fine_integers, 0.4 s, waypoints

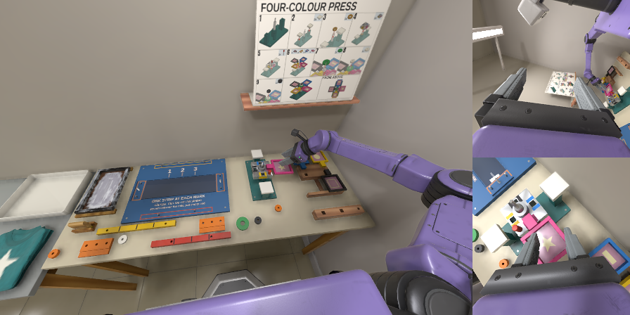R 586 -313 957, 32 49 -81, 84 -55 0, 50. L 215 252 1434, 14 -97 20, 0 -20 -98, 94. Base. Head -8 49. Camera 127 -12 1539, 65 -10 -75, -15 -99 0
58639,-31264,95657,-24120,-13042,-7832,4988,21460,25206,143381,-1710,19276,-23636,9400,0,0,0,-1461,8537

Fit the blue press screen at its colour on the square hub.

59516,-39282,94370,-28142,-5438,-9534,4988,21461,25251,143369,-1717,19272,-23635,9400,0,-1,0,-1462,8537
